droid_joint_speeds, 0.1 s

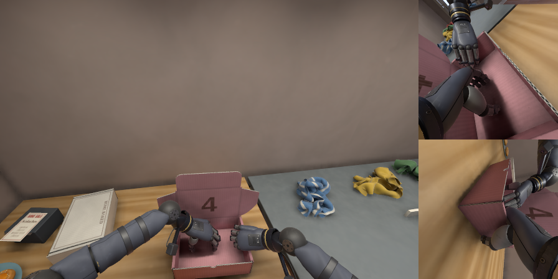R joints -3 41 -17 110 60 -44 -77, 474 -218 20, 58 -5 -82, 14 99 5, 15, tips 16 31 125, 21 61 125, 4 62 126, -12 62 121, -28 64 109. L joints 53 14 -75 74 82 -57 -51, 480 -69 18, 0 -1 -100, 15 99 -1, 62, tips 18 -8 125, 21 -85 125, 3 -85 125, -13 -86 122, -28 -88 109. Torso joints 747. Base. Head -12 30. Camera 139 -19 684, 85 -18 -50, -21 -98 0

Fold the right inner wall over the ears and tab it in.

[0.00, 0.01, 0.00, -0.03, 0.04, 0.01, -0.03, 0.84, -0.012, -0.005, 0.001, 0.000, 0.000, 0.000, 0.000, 0.000, 0.000, 0.000, 0.000, 0.000, 0.000, 0.000, 0.000, 0.00, -0.02, 0.00, -0.03, 0.00, 0.00, -0.01, 0.37, 0.000, 0.000, 0.000, 0.000, 0.000, 0.000, 0.000, 0.000, 0.000, 0.000, 0.000, 0.000, 0.000, 0.000, 0.000, 0.002, 0.000, 0.000, 0.00, 0.00, 0.00]
